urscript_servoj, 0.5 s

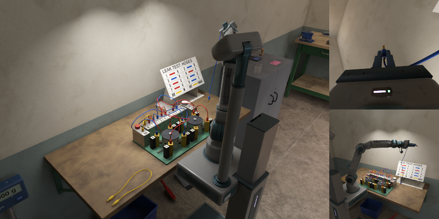R joints 59 17 6 73 34 7 -74, 499 -570 646, 66 -74 -11, 55 57 -61, 13. Torso joints 583. Base. Camera -557 998 1094, 62 -59 -52, -68 -73 1
servoj([1.0239, 0.3007, 0.1098, 1.2797, 0.5903, 0.1238, -1.2865])
rq_move(226)
set_torso([0.583])
set_base([0.000, 0.000, 0.0000])

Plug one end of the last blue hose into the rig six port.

servoj([1.0825, 0.3508, 0.1086, 1.4151, 0.6166, 0.1235, -1.2352])
rq_move(255)
set_base([0.000, 0.000, 0.0004])
